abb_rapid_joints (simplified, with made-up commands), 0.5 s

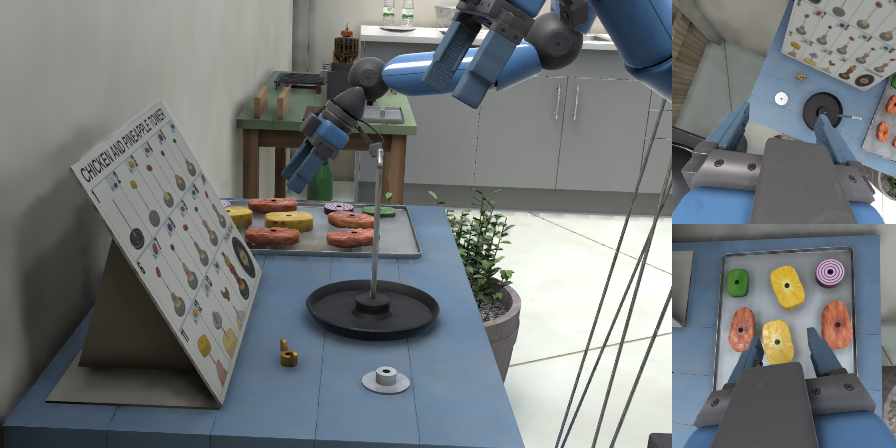R joints 10 13 69 11 -48 -20, 629 -280 91, 59 4 -81, 8 -100 1, 64. L joints 17 8 128 6 -109 -8, 500 326 350, 47 4 -88, 10 -100 0, 94. Torso joints 830. Base. Camera 720 1219 474, -11 -95 -30, -99 10 3
T_ROB_R: MoveAbsJ [10.0,13.0,69.4,11.2,-47.8,-19.7], v10, fine, tool0;
T_ROB_R: g_MoveTo 64.0;
T_ROB_L: MoveAbsJ [17.3,8.5,128.2,5.8,-109.3,-8.3], v10, fine, tool0;
T_ROB_L: g_MoveTo 94.0;
Set_torso [830.0];
Set_base [0.0,0.0,0.0];

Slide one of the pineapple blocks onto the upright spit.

T_ROB_R: MoveAbsJ [10.2,12.1,71.0,11.4,-48.3,-19.8], v40, fine, tool0;
T_ROB_L: MoveAbsJ [17.4,8.0,129.4,5.9,-109.7,-8.3], v40, fine, tool0;
Set_base [-10.8,-6.9,2.2];
